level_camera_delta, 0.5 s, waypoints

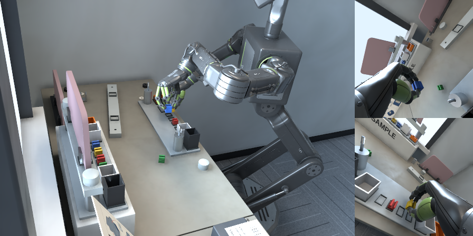R 56 796 1360, -14 99 -5, -91 -15 -38, 18, tips 14 30 124, 23 63 125, 5 63 125, -10 43 55, -22 42 51. L 32 650 1117, 8 93 -37, 98 0 22, 18, tips 15 -30 124, 24 -63 125, 6 -63 125, -10 -43 56, -22 -41 51. Base. Camera 879, 5 53 85, 99 -10 0

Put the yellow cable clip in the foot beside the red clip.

R508533498501499499486t502521493i498489497m500491496r500499500l501500501 L500500500500500500485t502480493i499509497m500510496r500500500l501500501 B500500500
